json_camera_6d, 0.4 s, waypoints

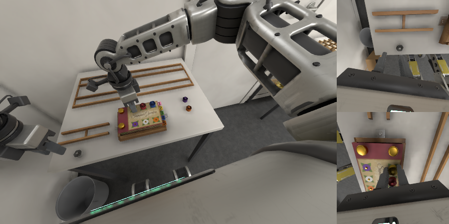R -144 -20 452, 0 57 82, -49 -71 50, 23. L -345 116 336, 0 58 82, 100 0 1, 34. Base. Head -17 55. Camera 1205, 0 -57 -82
{"right": {"position": [-0.144, -0.020, 0.452], "rotation": [-0.872, 0.401, -0.280, -0.489, -0.714, 0.501], "gripper": 0.023}, "left": {"position": [-0.345, 0.116, 0.336], "rotation": [-0.006, -0.817, 0.576, 1.000, -0.004, 0.005], "gripper": 0.034}, "base": [0.000, 0.000, 0.000], "head": [-0.297, 0.960]}

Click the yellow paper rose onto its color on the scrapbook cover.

{"right": {"position": [-0.144, -0.016, 0.457], "rotation": [-0.872, 0.401, -0.279, -0.489, -0.715, 0.500], "gripper": 0.000}, "left": {"position": [-0.345, 0.116, 0.336], "rotation": [-0.006, -0.817, 0.576, 1.000, -0.004, 0.005], "gripper": 0.034}, "base": [0.000, 0.000, 0.000], "head": [-0.297, 0.959]}
